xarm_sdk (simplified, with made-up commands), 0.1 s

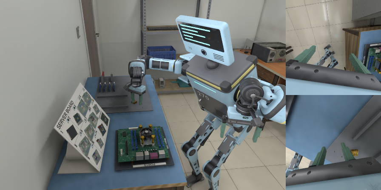R 480 -276 84, 0 1 -100, 45 -90 -1, 48. L 380 379 225, -1 0 -100, 71 -71 -1, 110. Base. Camera 1016 716 751, -44 -76 -48, -86 51 -1
right.set_servo_cartesian([480.0, -276.2, 83.9, -179.6, -0.3, 26.4])
right.set_gripper_position(373)
left.set_servo_cartesian([380.4, 379.2, 225.0, -179.5, 0.3, 45.0])
left.set_gripper_position(850)
base.move(0.0, 0.0, 0.0)

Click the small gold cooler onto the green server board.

right.set_servo_cartesian([463.2, -327.1, 78.2, -179.5, 0.2, 21.0])
left.set_servo_cartesian([380.4, 379.1, 225.0, -179.4, 0.2, 45.0])
base.move(0.2, 0.0, 0.0)
